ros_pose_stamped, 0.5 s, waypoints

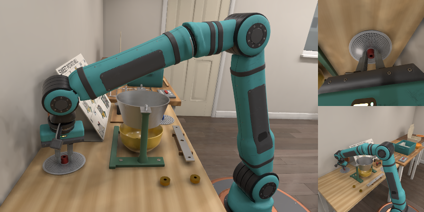R 781 111 22, 8 -22 -97, 94 35 0, 20. Camera 575 724 425, -11 -93 -34, -99 9 8
pose: {position: {x: 0.7807, y: 0.1108, z: 0.0224}, orientation: {x: 0.565, y: 0.816, z: -0.069, w: 0.098}}
gripper: {position: 0.0199}

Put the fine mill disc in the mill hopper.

pose: {position: {x: 0.7541, y: 0.0978, z: 0.1575}, orientation: {x: 0.536, y: 0.835, z: -0.064, w: 0.104}}
gripper: {position: 0.0003}
